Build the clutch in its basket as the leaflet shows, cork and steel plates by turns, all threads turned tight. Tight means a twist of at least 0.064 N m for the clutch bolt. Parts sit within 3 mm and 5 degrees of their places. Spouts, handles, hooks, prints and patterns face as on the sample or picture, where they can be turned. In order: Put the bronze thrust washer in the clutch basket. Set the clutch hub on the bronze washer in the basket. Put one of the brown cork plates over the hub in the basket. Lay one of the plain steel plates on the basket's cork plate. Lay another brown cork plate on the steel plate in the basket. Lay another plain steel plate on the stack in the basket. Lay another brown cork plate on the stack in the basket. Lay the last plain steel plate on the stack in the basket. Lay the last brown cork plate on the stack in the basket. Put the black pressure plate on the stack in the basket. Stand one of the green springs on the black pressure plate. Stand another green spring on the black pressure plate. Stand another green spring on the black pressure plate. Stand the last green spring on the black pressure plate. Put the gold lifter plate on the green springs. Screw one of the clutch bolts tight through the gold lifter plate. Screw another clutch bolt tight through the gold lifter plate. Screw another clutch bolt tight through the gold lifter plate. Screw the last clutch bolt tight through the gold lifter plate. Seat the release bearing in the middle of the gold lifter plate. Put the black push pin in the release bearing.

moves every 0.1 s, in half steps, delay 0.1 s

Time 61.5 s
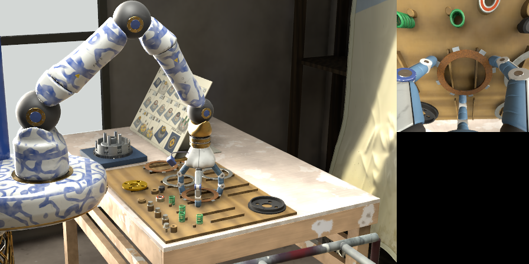C517 R503675664500600501509499600108t500438647i554531647m446531647e459547642

Rm507497500
R500498500
R500488500
R497474503
R486462517
R472456533500502500500
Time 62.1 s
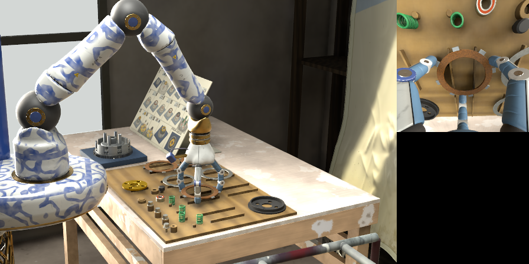C517 R503672665501600501509499600108t500437647i553530647m446531647e458546641

R456462555500504500500
R440474572500504500500
R433480583500504500500
R432480585501506502500
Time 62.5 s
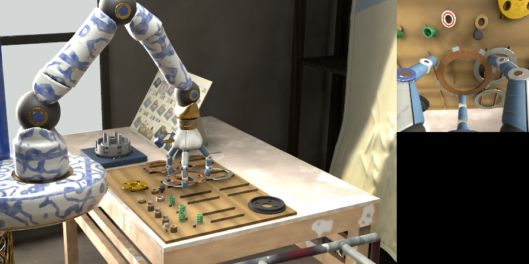C517 R493665678501600501511499599108t500437647i553530647m446531647e450540646

R431478583501506502500
R431480583501504502500
R429480584501504502500
R431480583500504500500
